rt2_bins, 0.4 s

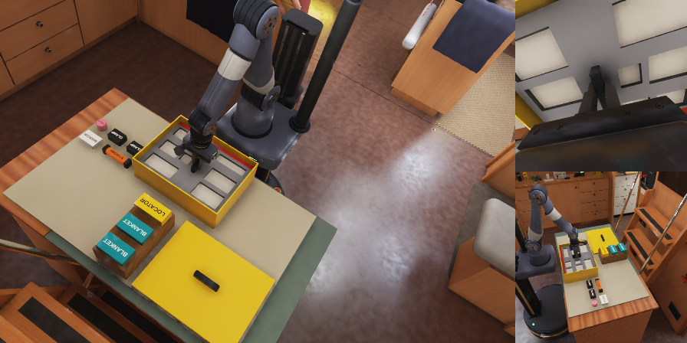R 346 -42 113, 0 0 -100, 1 -100 0, 16. Base. Camera 985 354 1191, -56 -16 -81, -52 83 19

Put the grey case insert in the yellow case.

0 128 129 121 128 128 128 236 128 128 128
